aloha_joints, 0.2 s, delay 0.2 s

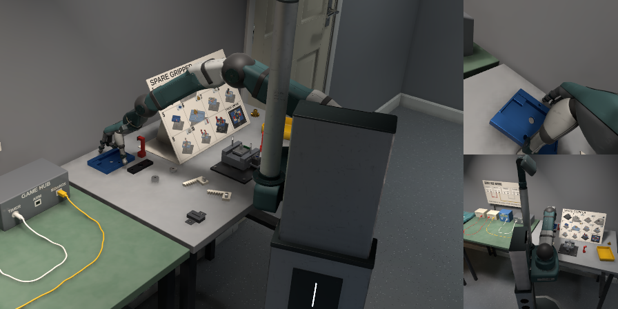R joints -81 65 62 15 15, 160 743 26, -14 6 -99, 36 93 0, 71, tips 15 -12 123, 16 105 124, 6 43 74. Torso joints 669. Base. Camera -1402 -69 1017, 85 22 -49, 28 -96 6
[-1.406, 1.130, 1.087, 0.261, 0.256, 0.74, 0.015, -0.012, 0.123, 0.016, 0.105, 0.124, 0.006, 0.043, 0.074, 0.669, 0.000, 0.000, 0.000]

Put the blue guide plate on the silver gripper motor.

[-1.410, 1.157, 1.072, 0.248, 0.259, 0.74, 0.015, -0.013, 0.123, 0.016, 0.106, 0.124, 0.006, 0.044, 0.074, 0.669, 0.000, 0.000, 0.000]
